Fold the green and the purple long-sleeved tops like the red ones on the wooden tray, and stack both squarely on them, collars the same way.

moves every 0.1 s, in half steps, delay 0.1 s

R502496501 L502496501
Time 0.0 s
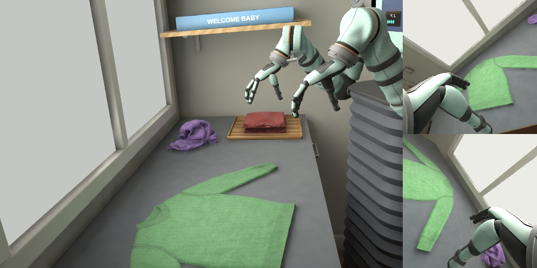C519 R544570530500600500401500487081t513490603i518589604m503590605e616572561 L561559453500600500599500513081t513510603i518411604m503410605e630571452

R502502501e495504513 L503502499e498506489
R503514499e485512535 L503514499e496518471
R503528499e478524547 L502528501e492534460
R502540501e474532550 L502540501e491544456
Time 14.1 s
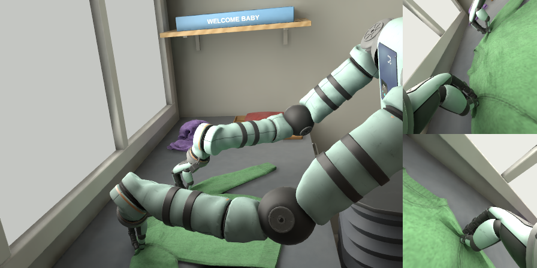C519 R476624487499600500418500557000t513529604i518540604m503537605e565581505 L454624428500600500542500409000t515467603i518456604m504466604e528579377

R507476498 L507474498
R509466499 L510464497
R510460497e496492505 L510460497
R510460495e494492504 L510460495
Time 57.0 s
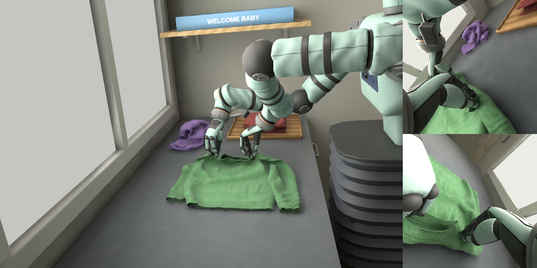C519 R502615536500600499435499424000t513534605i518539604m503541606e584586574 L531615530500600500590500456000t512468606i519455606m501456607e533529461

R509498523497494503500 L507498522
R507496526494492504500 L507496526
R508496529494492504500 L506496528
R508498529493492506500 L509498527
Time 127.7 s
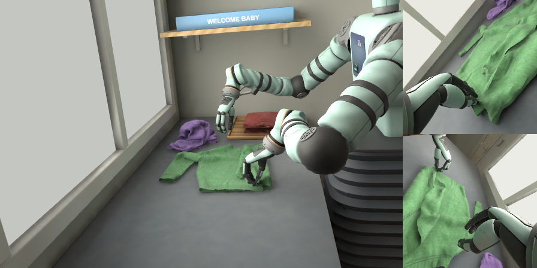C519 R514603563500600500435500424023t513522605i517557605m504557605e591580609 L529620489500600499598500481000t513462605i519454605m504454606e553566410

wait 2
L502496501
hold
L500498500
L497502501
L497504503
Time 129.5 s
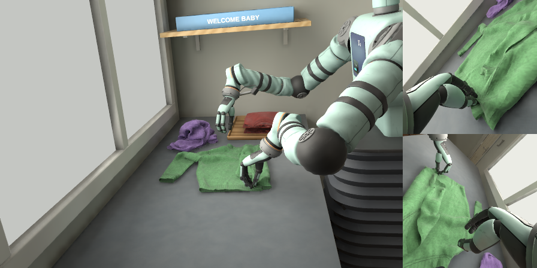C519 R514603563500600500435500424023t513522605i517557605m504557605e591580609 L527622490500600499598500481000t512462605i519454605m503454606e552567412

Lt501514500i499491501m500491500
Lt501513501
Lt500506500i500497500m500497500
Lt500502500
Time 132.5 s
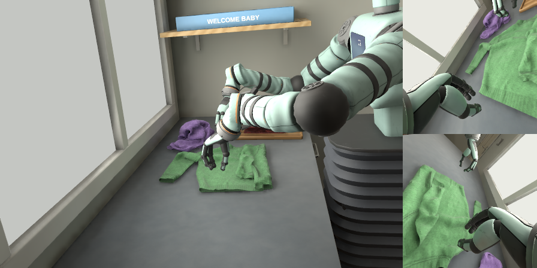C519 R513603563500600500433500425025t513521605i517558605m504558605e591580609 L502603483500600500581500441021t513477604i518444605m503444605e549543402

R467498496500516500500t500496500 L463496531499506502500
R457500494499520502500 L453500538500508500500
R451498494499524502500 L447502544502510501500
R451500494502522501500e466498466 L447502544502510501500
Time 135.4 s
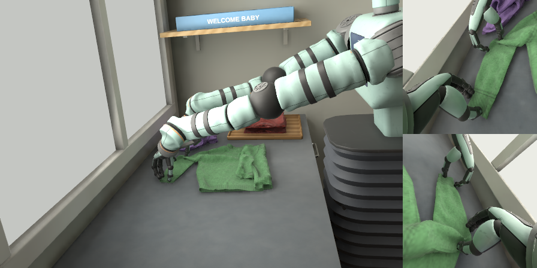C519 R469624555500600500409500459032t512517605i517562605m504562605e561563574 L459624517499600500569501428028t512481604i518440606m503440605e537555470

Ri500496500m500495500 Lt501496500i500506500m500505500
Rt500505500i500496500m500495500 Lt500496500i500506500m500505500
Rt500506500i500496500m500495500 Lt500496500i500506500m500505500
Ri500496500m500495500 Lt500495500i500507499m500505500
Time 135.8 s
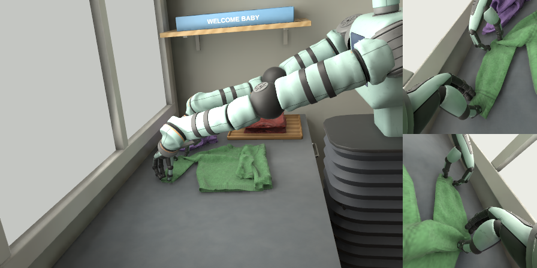C519 R469624555500600500409500460024t512519605i517557605m504555605e561563574 L459624517499600500570501428019t512478604i518446606m503447605e537555470

Rt500502499i500496500m500495499 Lt500495500i500508499m500505500
Ri500496500m500495500 Lt500495500m500505500
Ri500496500m500495500 Lt500494500i500505500m500505500
Ri500496500m500495500 Lt500493500i500505500m500505500
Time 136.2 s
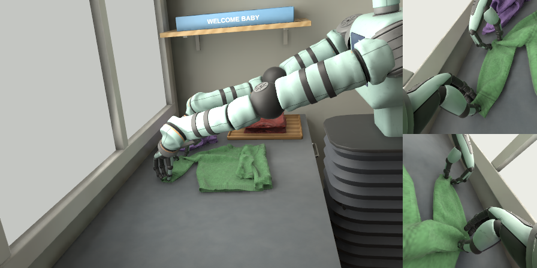C519 R470624555500600500409500460019t512520605i517552605m504550605e561563574 L460624516499600500570501428010t512476605i518454605m503452605e537555470

Ri500495500m500495500 Li500505500m500505500
Rt501501500i500495500m500495500 Lt500498499i500506499m500506500
Ri500495500m500495500 Li500506498m500506500
Ri500495500m500494500 Lt501491498i499504499m500501499
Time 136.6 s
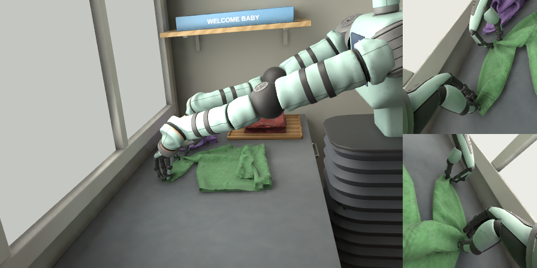C519 R469624555500600500409500460014t512520604i517547605m504544606e561563574 L459624516499600500570501428002t512474605i518459605m503459606e537555470

Ri500494500m500494500 Lt502483495i498507497m500502497
Ri500494499 Lt503475492i498511495m501504496
Ri500494498 Lt503475490i498513494m501506496
Rt501508499i500497499m500498498
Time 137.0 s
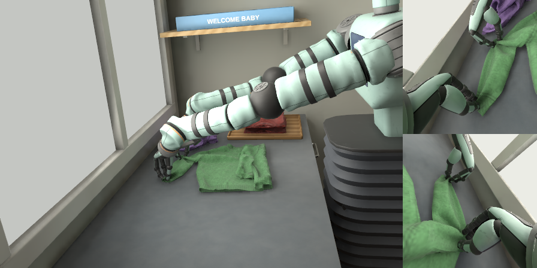C519 R469624555500600500409500459008t512519604i517542605m504539606e561563574 L459624517499600500570501428000t512472605i517460605m504459605e537555470

Rt501516497i499494497m500495497
Rt502523494i499491496m501493496
Rt502521493i499490495
Ri499489495 Lt503475490
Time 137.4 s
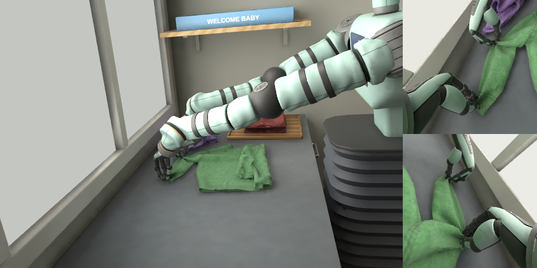C519 R469624555500600500409500459000t513527604i517538604m503536604e561563574 L459624516499600500570501428000t512471605i519461605m504459605e537555470

Rt502518493
Rt502518493
Rt502519493i498488494
hold
Rt502520493
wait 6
R504490500 L505490498
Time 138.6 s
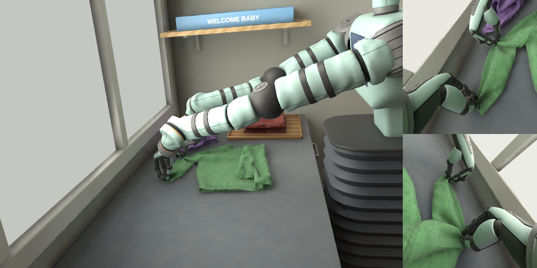C519 R469624555500600500409500460000t513528604i518537604m503536605e561563574 L459624516499600500570501428000t512471605i519461605m504459605e537555470

R506484500 L508482497
R508474501 L514474497m500507497
R513466499 L519466496
R515464499 L521464495e488484457
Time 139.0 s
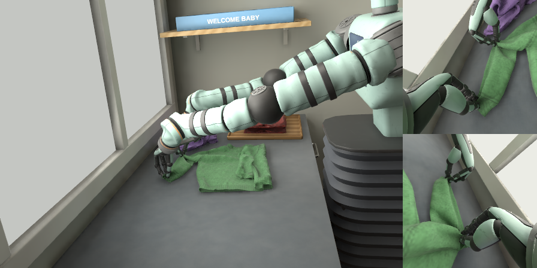C519 R470620556500600500409500460000t513528604i518538604m503536605e562565577 L460620516499600500570501428000t512471605i519461605m504459605e535556462

R517468500 L523466496e490482464
R517470500 L525468497e492486465
R520474499 L527472497
R520474497 L527474495
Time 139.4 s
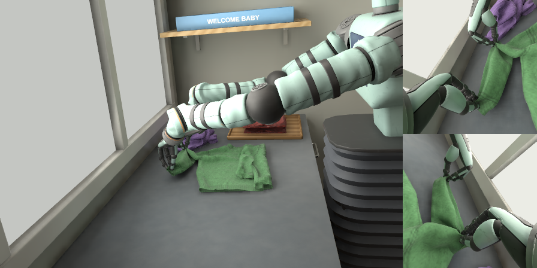C519 R473614555500600500409500460000t513528604i518538604m503536605e565568581 L465614516499600500570501428000t512471605i519461605m504459605e533552451

R523476496 L529476496
R521480495 L525480497
R516488497 L520486497
R509492499
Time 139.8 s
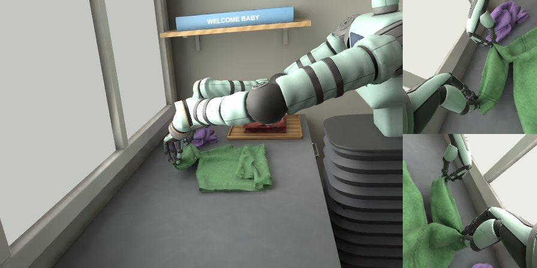C519 R477610555500600500409500460000t513528604i518538604m503536605e568571585 L470610515499600500570501428000t512471605i519461605m504459605e533550444

hold
hold
hold
hold
R504496501
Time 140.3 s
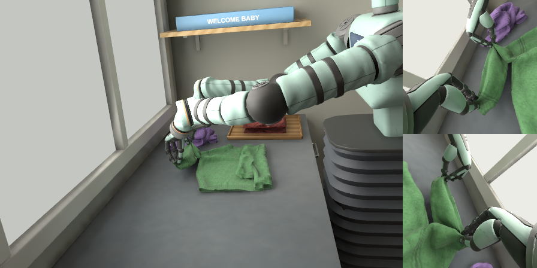C519 R477609555500600500409500460000t513528604i518538604m503536605e568572585 L470610515499600500570501428000t512471605i519461605m504459605e533549443

L504496500
L504494500
hold
hold
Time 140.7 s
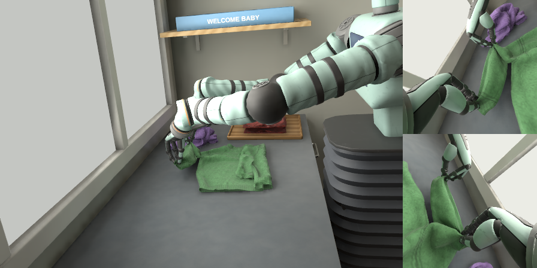C519 R477609555500600500409500460000t513528604i518538604m503536605e569572586 L471609515499600500570501428000t512471605i519461605m504459605e533549442

hold
R505494498 L506496500500502500500
R509492499500498500500 L511492500
R513488499500494500500 L518488498500504500500
R520484499500492500500 L525486497500508500500
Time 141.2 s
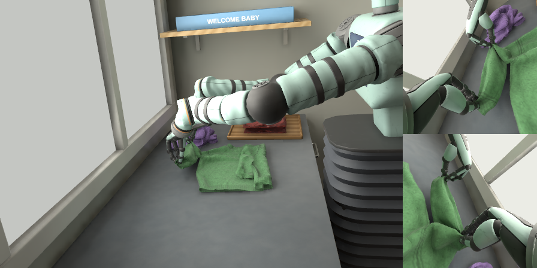C519 R478609555500600500409500458000t513528604i518538604m503536605e569572586 L472609515499600500569501427000t512471605i519461605m504459605e533549442

R525482497500490500500 L531484497500510500500
R527482495500488500500 L536484496500512500500
R529482496500488500500 L538486495500514500500
R531486497500486500500 L538488495499514497500
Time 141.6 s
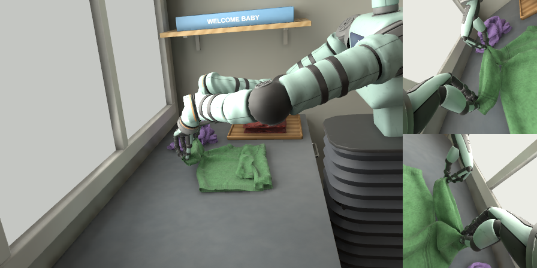C519 R483605554500600500413500451000t513528604i518538604m503536605e571573589 L478606514499600500562501422000t512471605i519461605m504459605e533548437

R531488497500484500500 L537490497499516497500
R533492498498484499500 L537492497500516500500
R534494496499486497500 L537494497500516500500
R532494495501484498500 L536496496500516500500
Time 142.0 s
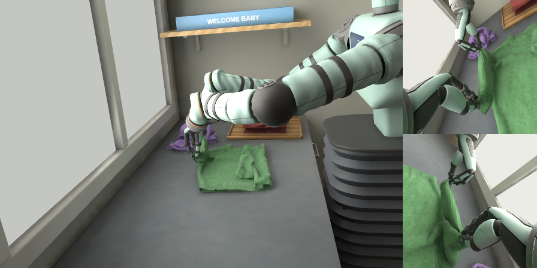C519 R490604553500600500419499441000t513528604i518537604m503536605e575576593 L486605514499600500553500415000t512471605i519461605m504459605e534547431

R534498496500482500500 L536498496500516500500
R534502496500482500500 L536502495501518498500
R536506496500482500500 L538506495501520498500
R536510496500480500500 L537510497500520500500
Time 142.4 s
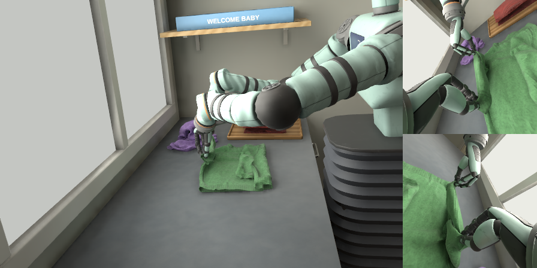C519 R497604552499600500427500431000t513528604i518537604m503536605e578578596 L494605513500600500541500409000t512471605i519461605m504459605e535548427

R536514496501480498500 L536512496500520500500
R536516495501482498500 L534512496500518500500
R534516494498482499500 L530514494500518500500
R532516495498482499500 L527514495500518500500
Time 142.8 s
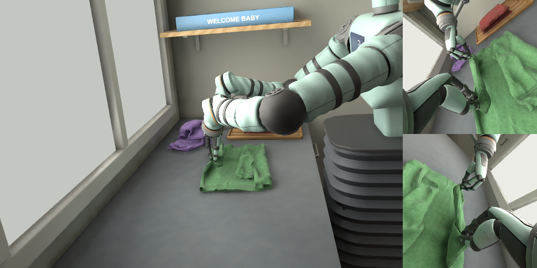C519 R505608551500600500438500421000t513528604i518537604m503536605e582580598 L501609512499600500527501404000t512471605i519461605m504459605e537550425

R529518496500484500500 L525514497500516500500
R526520495500486500500 L523518496498514499500
R521520495501490498500 L519516496498510499500
R519516496500492500500 L514512497500508500500
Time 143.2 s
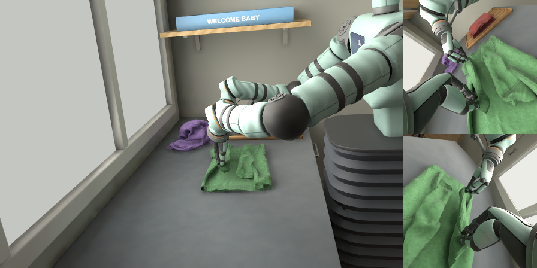C519 R510613550500600500448500415000t513528604i518537604m503536605e586583599 L506613511499600500516500401000t512471605i519461605m504459605e538552424

R513510499500494500500 L510508497500506500500
R509506499500496500500 L505504498500504500500
hold
L503498499
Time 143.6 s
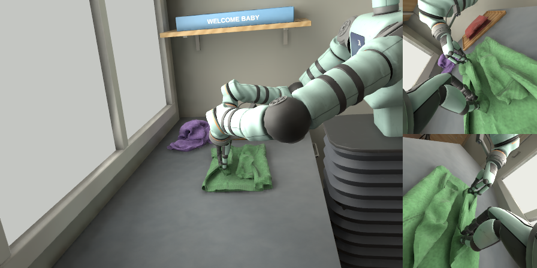C519 R513616550500600500451500413000t513528604i518537604m503536605e588584599 L507615511499600500512500401000t512471605i519460605m504459605e539554423

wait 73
R504498500 L504498500
R509498499 L507498498500502500500
R513496499500498500500 L510498497
R516496497500496500500 L511496498500502500500
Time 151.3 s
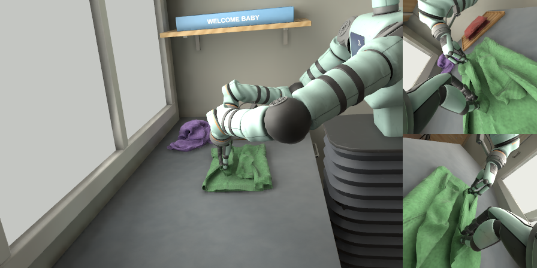C519 R514616550500600500451500413000t513528604i518537604m503536605e589585599 L508615511499600500511500401000t512471605i519460605m504459605e539554423

R517498496 L513496499500504500500
R519498496500498500500 L513498499e498494499
R518498498500496500500 L514498497500502500500
R516498497 L512498496500502500500
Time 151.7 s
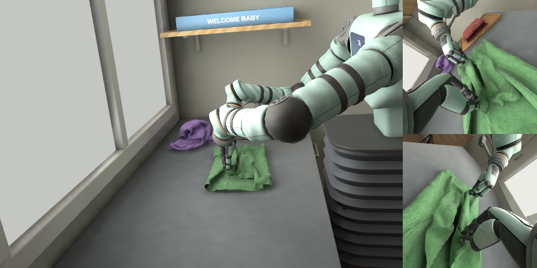C519 R517616549500600500453500412000t513528604i518537604m503536605e591585600 L510615510499600500509500400000t512471605i519460605m504459605e539553422

R516498497500498500500 L512498496500504500500
R518498498500496500500 L513498499
R514498497 L511498498500502500500
R510498497 L507498498
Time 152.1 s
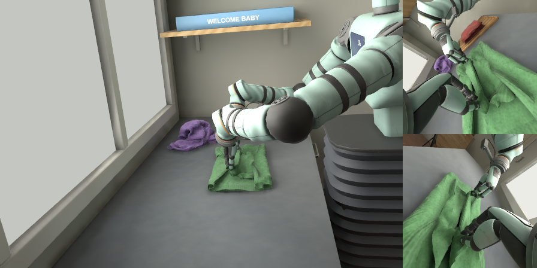C519 R520616549499600500456500410000t513528604i518537604m503536605e593586602 L513615510499600500507500400000t512471605i519460605m504459605e540553421

R506498500
hold
hold
hold
R503498499 L503500499
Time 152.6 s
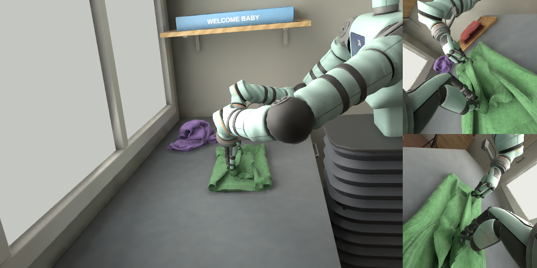C519 R521616548500600500456500410000t513528604i518537604m503536605e593586602 L513616510500600500507500400000t512470605i519460605m504459605e540553421

R505500498 L503502499
R508502497 L501506498
R510504497 L501508498
R510504497 L501508496
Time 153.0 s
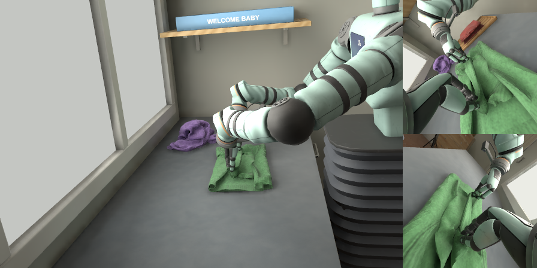C519 R522617548500600500456500410000t513528604i518537604m503536605e594587602 L513617510500600500507500400000t512470605i519461605m504459605e540554421

R510504497 L501510496
R510504497e505508491 L501510496
R508504497 L501508498
R508504497 L501506498
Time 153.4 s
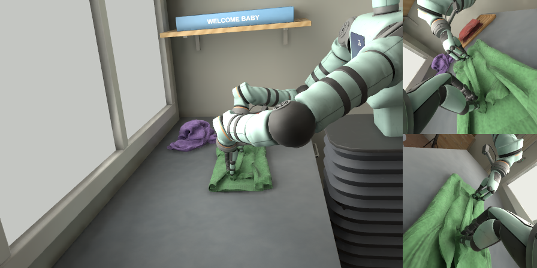C519 R523618547500600500456500410000t513528604i518537604m503536605e596588601 L513620509500600500507500400000t512470605i519460605m504459605e541556421

R507502498 L501504498
L501502498
hold
R502498501
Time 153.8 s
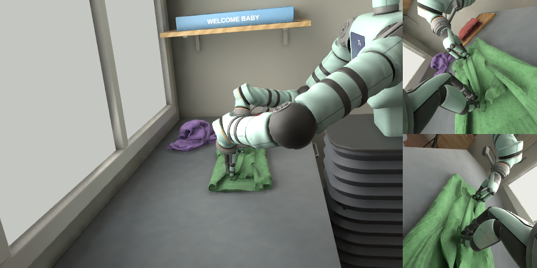C519 R524619547500600500456500410000t513528604i518537604m503536605e597589601 L513621509500600500507500400000t512470605i519460605m504459605e541556421

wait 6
Rt502513495i499495497m501501498 Lt502483494i498506497m500501498
Rt501502499i500509501m500511501 Lt501497498i499491501m499491500
Rt500494501i500517502m500516501 Lt500507499i500485501m499487500
Rt500492501i500519501m501515500 Lt501510500i500484500m499486500
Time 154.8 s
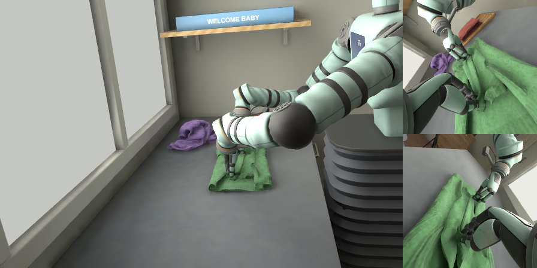C519 R524619547500600500456500410000t513530603i519542605m503542605e597589601 L513621509500600500507500400001t512468604i518456605m504454605e541557421

Rt500492501i499514500m501513500
Ri499506500m500507500 Lt500505501i499495500
Rt500499500 Lm500499500
hold
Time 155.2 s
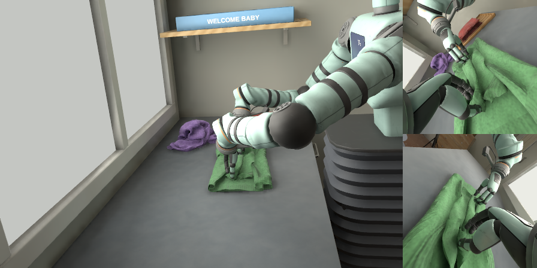C519 R524619547500600500456500410022t513522604i518557605m503557605e597589601 L513621509500600500507500400023t513479605i517443605m503443605e541557421

Ri500499500
Lt500499500
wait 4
R502492501 L502492501
R502486501 L503484499
R503476503 L501474496
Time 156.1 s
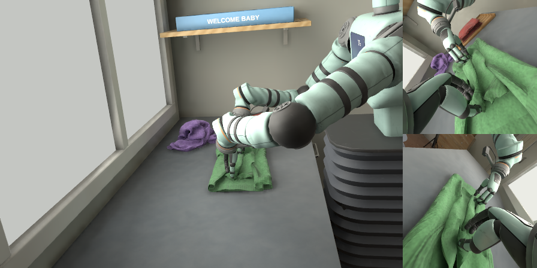C519 R524618547500600500456500410022t513522604i518557605m503557605e596589601 L513620509500600500507500400022t513478605i517443606m503443605e541556421

R502468505 L501464496
R503466508 L502464494
R505468510 L500468489
R505474515 L501470487
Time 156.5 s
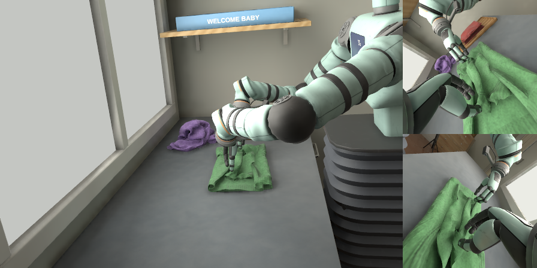C519 R524612549499600500456500410022t513522604i518557605m503557605e595586604 L513614507499600500507500400022t513478605i517443606m503443605e540553419

R507476520500502500500 L499472485
R508476524500504500500 L498476482
R509478527501504498500 L499476480500498500500
R511480532500504500500 L498476478
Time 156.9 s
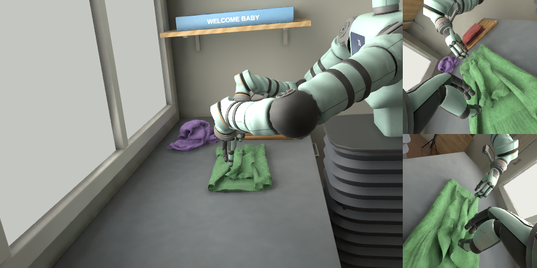C519 R526607553500600500454500411022t513522604i518557605m503557605e596584608 L512608504499600500507500400022t513478605i517443606m503443605e541549416

R512480535500506500500e516496519 L498478476500498500500
R514482537500508500500 L495480473
R514484542500508500500 L494482470500498500500
R517484545500508500500 L495484468
